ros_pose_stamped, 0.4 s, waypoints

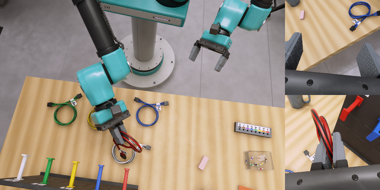R 799 120 233, 70 59 -41, 72 -61 34, 6. L 461 333 188, 87 -22 -45, -40 -83 -38, 94. Camera 861 198 868, -31 -7 -95, -24 97 0
right_pose: {position: {x: 0.7990, y: 0.1204, z: 0.2333}, orientation: {x: -0.717, y: -0.434, z: -0.538, w: 0.087}}
right_gripper: {position: 0.0064}
left_pose: {position: {x: 0.4611, y: 0.3329, z: 0.1882}, orientation: {x: -0.802, y: 0.285, z: -0.522, w: 0.051}}
left_gripper: {position: 0.0940}

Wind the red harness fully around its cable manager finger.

right_pose: {position: {x: 0.8190, y: 0.1280, z: 0.2459}, orientation: {x: -0.677, y: -0.598, z: -0.427, w: -0.038}}
right_gripper: {position: 0.0049}
left_pose: {position: {x: 0.4612, y: 0.3328, z: 0.1881}, orientation: {x: -0.802, y: 0.285, z: -0.522, w: 0.050}}
